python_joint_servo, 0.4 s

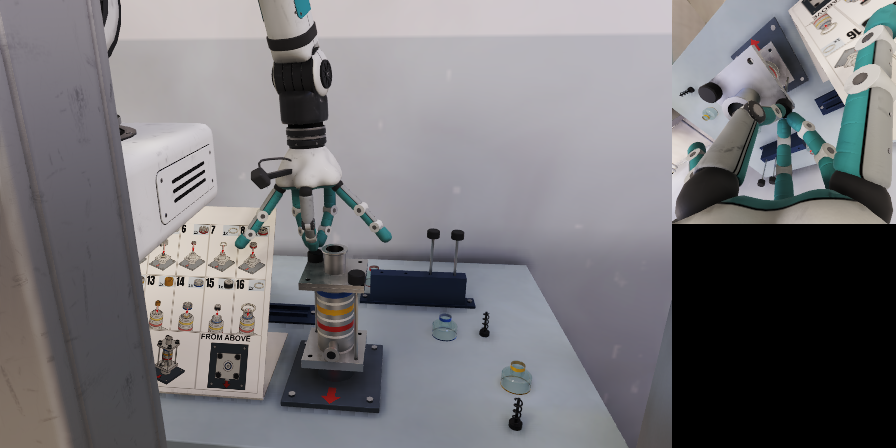R joints 23 30 128 -10 24 -15, 416 -166 226, -5 -5 -100, 100 3 -6, 6, tips 0 -10 147, 108 -35 133, 8 8 147, -7 9 147, -113 -37 129. Torso joints 937. Base. Camera -326 -287 520, 94 11 -34, 11 -99 -1
arm.servo_j([0.394, 0.530, 2.232, -0.172, 0.413, -0.270])
arm.gripper.move(0.006)
arm.move_thumb(0.000, -0.010, 0.147)
arm.move_index(0.108, -0.035, 0.133)
arm.move_middle(0.008, 0.008, 0.147)
arm.move_ring(-0.007, 0.009, 0.147)
arm.move_little(-0.113, -0.037, 0.129)
torso.move(0.937)
base.move(0.000, 0.000, 0.000)

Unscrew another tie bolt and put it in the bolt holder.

arm.servo_j([0.392, 0.567, 2.220, -0.187, 0.394, -0.316])
arm.gripper.move(0.005)
arm.move_thumb(0.000, -0.011, 0.147)
arm.move_index(0.113, -0.036, 0.129)
arm.move_middle(0.006, 0.008, 0.146)
arm.move_ring(-0.006, 0.009, 0.147)
arm.move_little(-0.113, -0.036, 0.129)
